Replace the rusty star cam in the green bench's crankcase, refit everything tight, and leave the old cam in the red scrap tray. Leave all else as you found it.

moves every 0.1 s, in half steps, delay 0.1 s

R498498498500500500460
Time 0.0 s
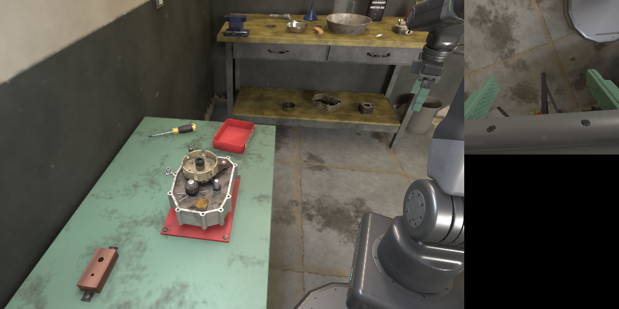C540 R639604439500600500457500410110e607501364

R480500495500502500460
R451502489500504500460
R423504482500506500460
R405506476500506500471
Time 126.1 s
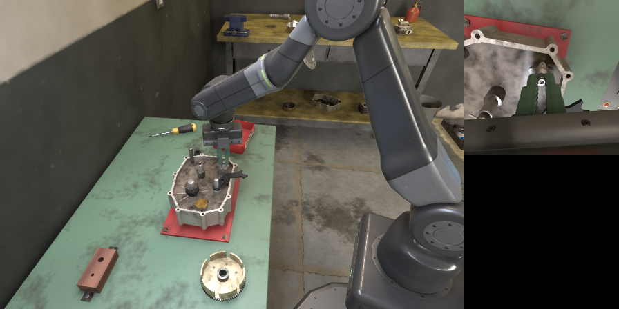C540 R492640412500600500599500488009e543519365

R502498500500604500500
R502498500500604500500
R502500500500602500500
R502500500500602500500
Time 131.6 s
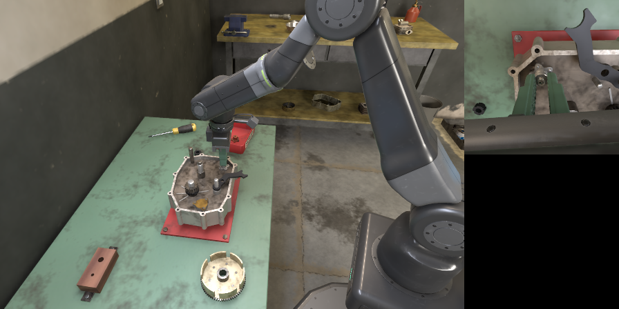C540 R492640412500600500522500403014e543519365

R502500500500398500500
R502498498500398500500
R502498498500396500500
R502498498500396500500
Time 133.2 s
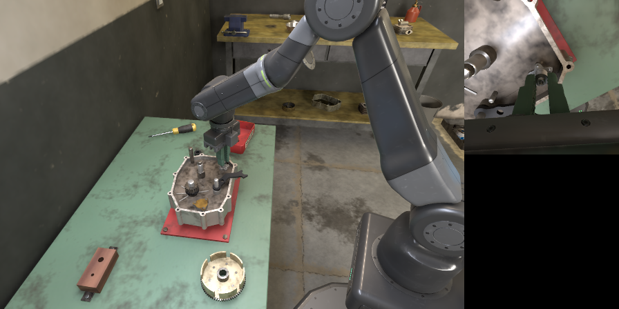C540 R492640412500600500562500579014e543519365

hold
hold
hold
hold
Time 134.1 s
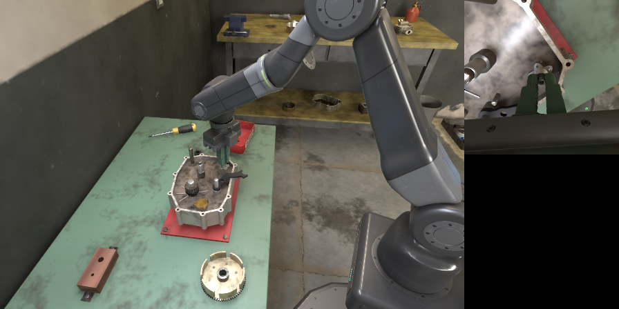C540 R492640412500600500578500562009e543519365

R502500500500602500500
R502500500500602500500
R502500500500604500500
R502500500500604500500
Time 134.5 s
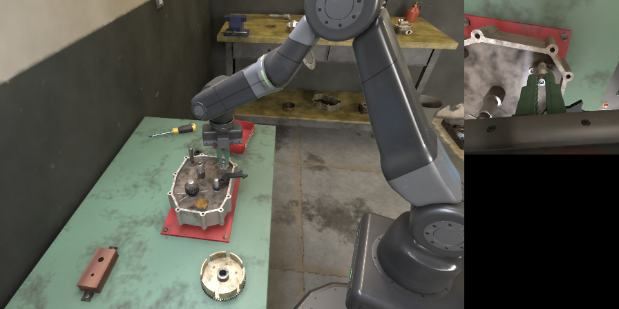C540 R492640412500600500599500488009e543519365

R502500500500602500500
R502500500500602500500
R502500500500604500500
R502500500500604500500
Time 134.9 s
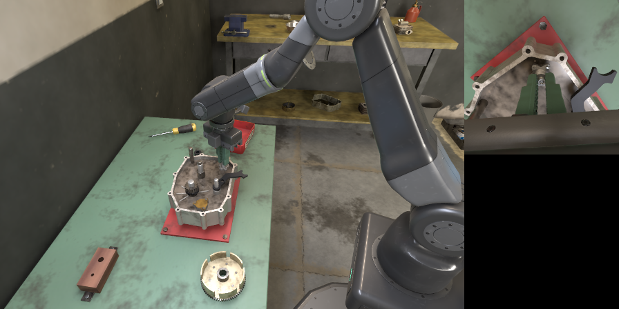C540 R492640412500600500553500415009e543519365

R502500500500604500500
R502500498500602500500
R502500498500602500500
R502500498500604500500
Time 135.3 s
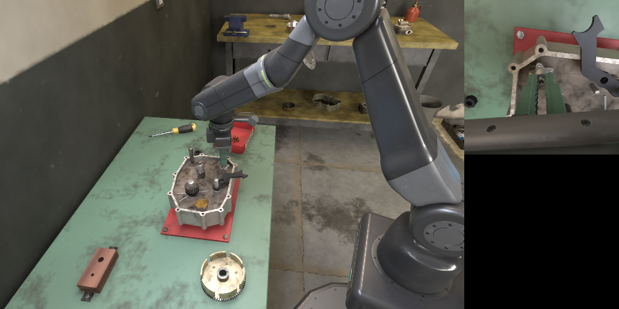C540 R492640412500600500487500401009e543519365

R502500500500604500500
R502500500500602500500
R502500498500602500500
R502500498500604500500
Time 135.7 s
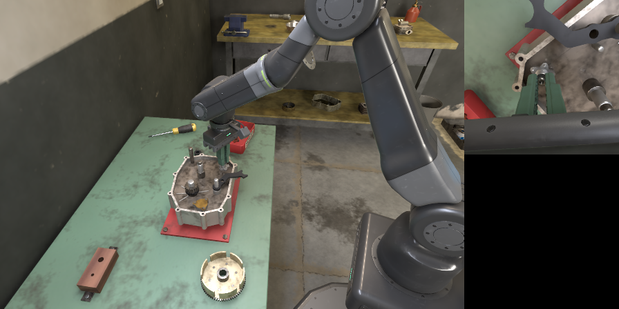C540 R492640412500600500415500448009e543519365

R502500498500604500500
R502500498500604500500
R502500498500604500500
R502500498500604500500
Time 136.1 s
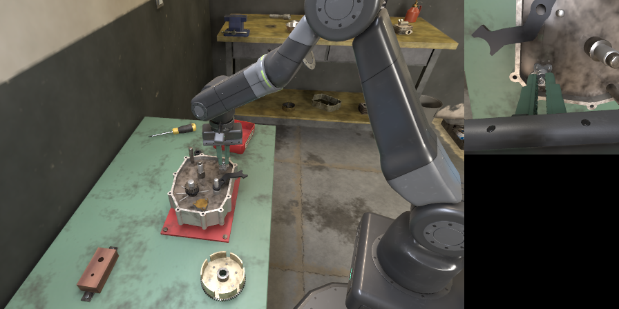C540 R492640412500600500401500515009e543519365

R502500498500604500500
R502500498500602500500
R502500498500602500500
R502502498500604500500
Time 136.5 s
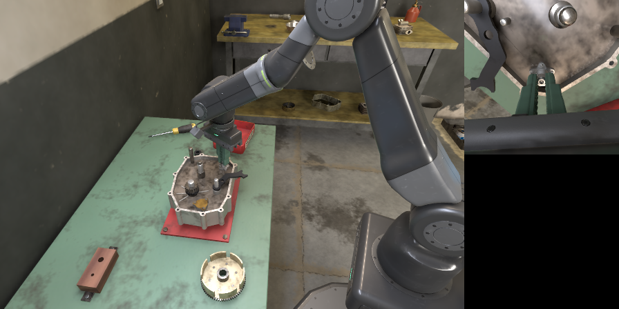C540 R492640412500600500441500581009e543519365

R502502498500604500500
R502502498500604500500
R502502498500596500500
R502502498500560500500
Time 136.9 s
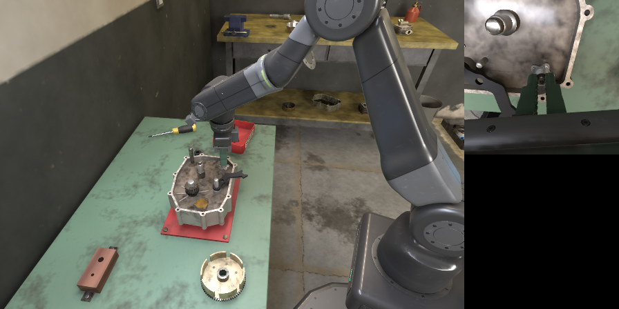C540 R492640412500600500516500599009e543519365

hold
hold
R502502500500500500500
hold
R502500500
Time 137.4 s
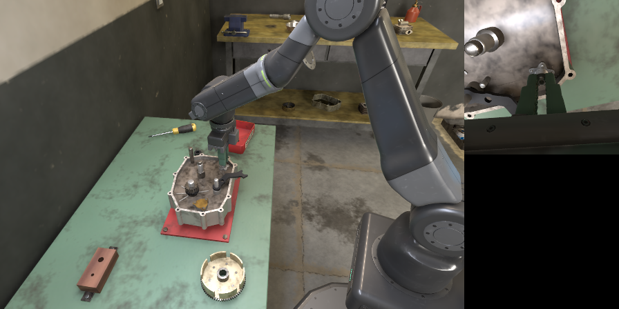C540 R492640412500600500533500594009e543519365

R502498498500498500510
R502498498500498500505
R502498498500500500500
hold
R500498500
hold
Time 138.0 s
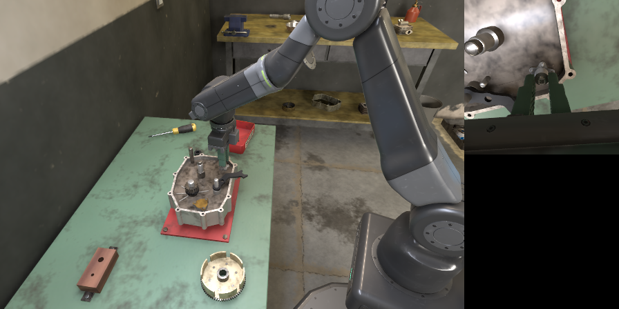C540 R492640412500600500533500594014e543519365

R502498500500492500500
R502498498500456500500
R502498498500416500500
R500498498500400500500
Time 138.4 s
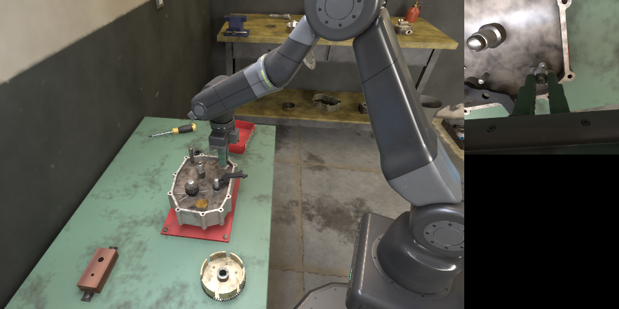C540 R492640412500600500510500600014e543519365

R500500500500398500500
R502500500500398500500
R502498500500396500500
R502498498500396500500
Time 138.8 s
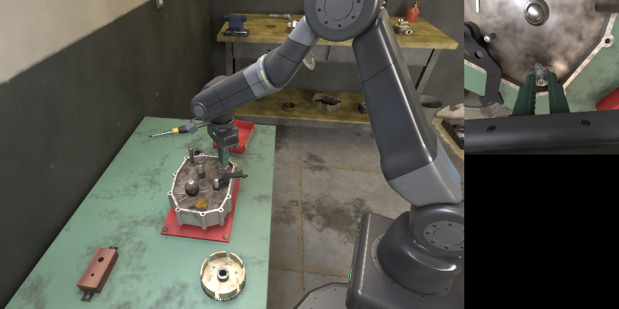C540 R492640412500600500437500577014e543519365

R502498498500398500500
R502498498500398500500
R500498500500396500500
R500500500500396500500
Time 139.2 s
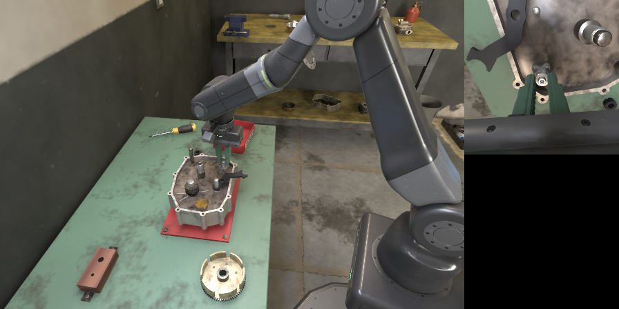C540 R492640412500600500400500499014e543519365

R502500498500398500500
R502498498500398500500
R502498498500396500500
R502500500500396500500
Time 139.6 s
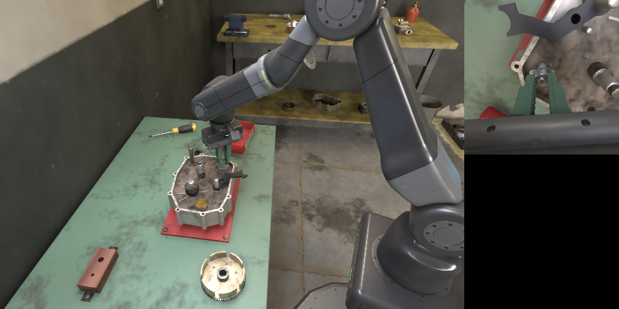C540 R492640412500600500424500435014e543519365

R500500500500398500500
R500498498500398500500
R502498498500396500500
R502498498500396500500
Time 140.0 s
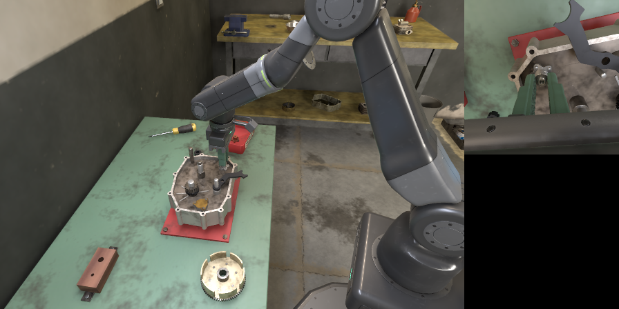C540 R492640412500600500503500400014e543519365

R502498500500398500500
R500498500500398500500
R502500498500396500500
R502500498500396500500
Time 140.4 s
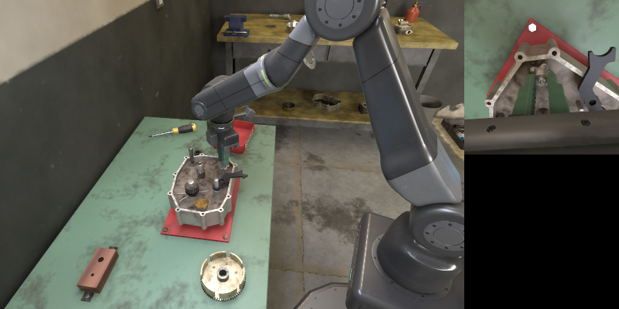C540 R492640412500600500573500432014e543519365

R502498498500398500500
R500500500500398500500
R500500500500396500500
R502502498500396500500
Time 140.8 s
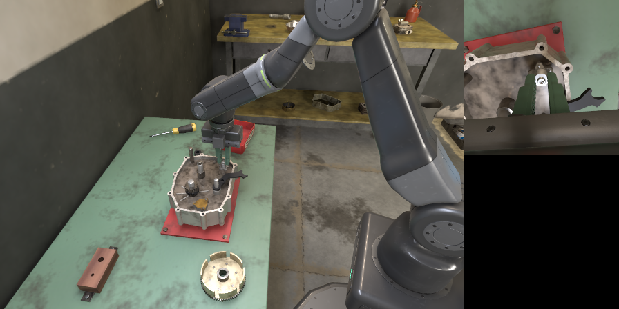C540 R492640412500600500600500494014e543520365

R502504498500398502500
R502506498500398502500
R502508498500404500500
R502508498500440500486
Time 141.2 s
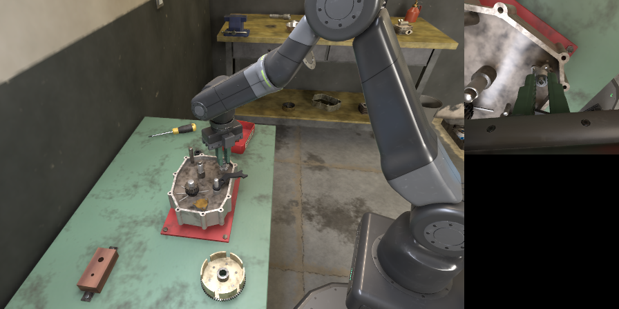C540 R492640412500600500575500566014e543520365

R502508500500480500500
hold
hold
hold
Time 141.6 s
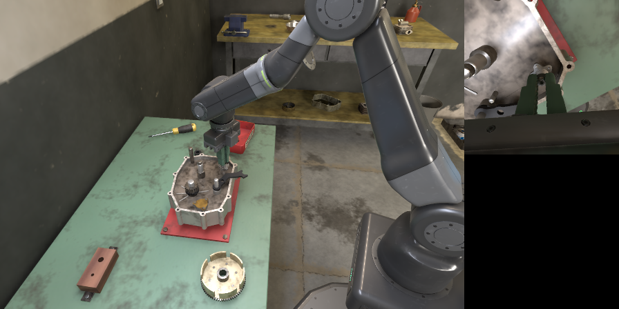C540 R492640412500600500562500579009e543520365

hold
R502508498500544500500
R502508498500590500500
R502508498500604500500
R502508498500606500500
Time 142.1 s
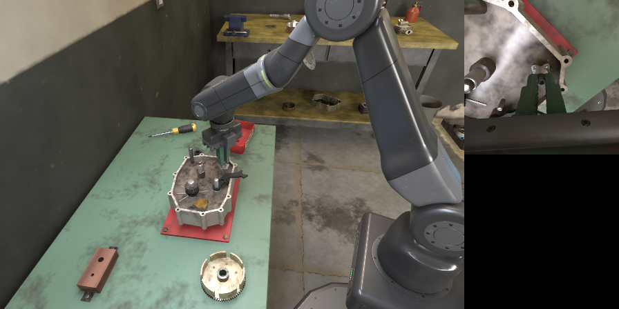C540 R492640412500600500589500546009e543520365

R502508498500606500500
R502508498500606500500
R502508498500606500500
R502508498500606500500
